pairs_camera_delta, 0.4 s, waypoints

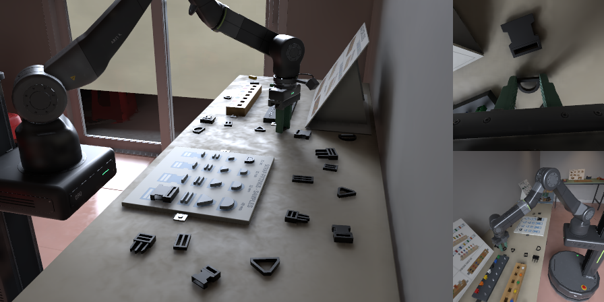R 167 -72 1231, 0 91 40, -58 33 -75, 33. Base. Camera 457, 0 -91 -41

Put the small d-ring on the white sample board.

position x=-13 y=-25 z=-38 rotation rx=+0.5 ry=+12.2 rz=+5.5 grip=-11 | base forward=+0 left=+0 turn_left=+0.0
